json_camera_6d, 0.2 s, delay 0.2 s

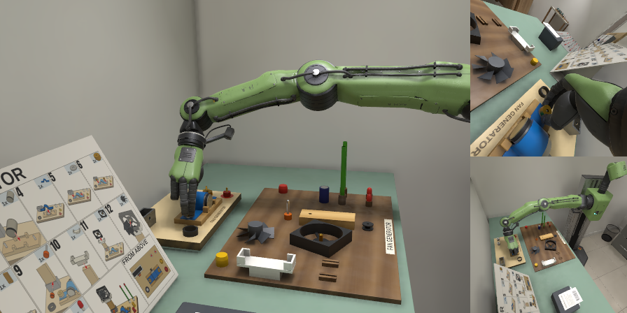R -103 117 982, -9 96 28, -12 27 -96, 16, tips 14 29 124, 24 59 124, 10 60 125, -10 41 59. Base. Camera 428, -3 -96 -27
{"arm": {"position": [-0.103, 0.117, 0.982], "rotation": [0.989, 0.114, -0.090, -0.118, 0.266, -0.957], "gripper": 0.016, "thumb": [0.014, 0.029, 0.124], "index": [0.024, 0.059, 0.124], "middle": [0.010, 0.060, 0.125], "ring": [-0.010, 0.041, 0.059]}, "base": [0.000, 0.000, 0.000]}

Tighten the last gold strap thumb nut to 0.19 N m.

{"arm": {"position": [-0.104, 0.117, 0.982], "rotation": [0.963, 0.077, -0.259, -0.270, 0.264, -0.926], "gripper": 0.000, "thumb": [0.021, 0.072, 0.101], "index": [0.020, 0.039, 0.116], "middle": [0.005, 0.039, 0.113], "ring": [-0.010, 0.042, 0.056]}, "base": [0.000, 0.000, 0.000]}
